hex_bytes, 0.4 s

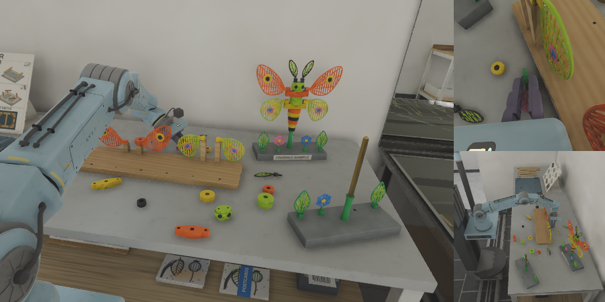R -119 427 869, 73 62 -30, -38 0 -93, 11. Base. Camera 464, 2 45 89, 100 -4 0

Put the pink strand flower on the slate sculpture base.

8568027BF7FC7F2800E20800800800
